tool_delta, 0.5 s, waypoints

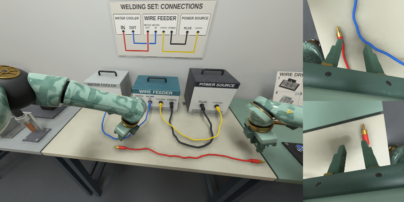R 453 446 288, 37 93 -5, -11 -1 -99, 32. L -127 445 345, -33 92 20, 50 -1 86, 43. Base. Camera 526, 0 59 81, 100 0 0

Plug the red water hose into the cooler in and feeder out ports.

R500499501500500500500 L500501501500500500500 B466504500
